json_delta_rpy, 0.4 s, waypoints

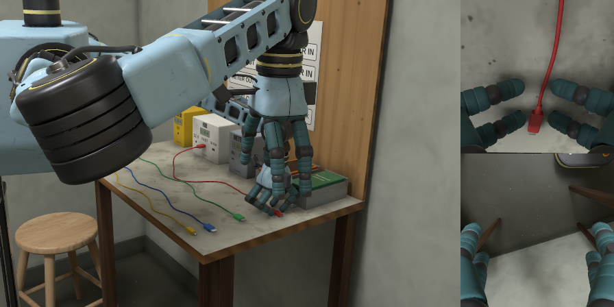R 352 -353 283, 0 0 -100, 0 100 0, 112, tips 19 -66 131, 19 66 131, -19 66 131, -19 -66 131. L 539 87 -7, -2 5 -100, 94 33 0, 22, tips 19 19 109, 19 -19 109, -19 -19 108, -19 19 108. Base. Camera 102 -947 520, 29 90 -32, 96 -29 2

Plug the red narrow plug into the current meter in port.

{"right": {"position": {"x": 1.2, "y": -0.2, "z": -0.7}, "rotation": {"roll": -0.1, "pitch": 0.0, "yaw": 0.0}}, "left": {"position": {"x": -0.8, "y": 0.7, "z": -8.6}, "rotation": {"roll": 0.2, "pitch": 0.1, "yaw": 0.0}, "grip": 0.07, "thumb": {"thumb_x": 0.0, "thumb_y": -8.4, "thumb_z": -0.4}, "index": {"index_x": 0.0, "index_y": 7.9, "index_z": -0.4}, "middle": {"middle_x": 0.0, "middle_y": 5.8, "middle_z": 1.1}, "ring": {"ring_x": 0.0, "ring_y": -5.9, "ring_z": 1.1}}, "base": {"forward": -0.2, "left": 0.2, "turn_left": 0.0}}
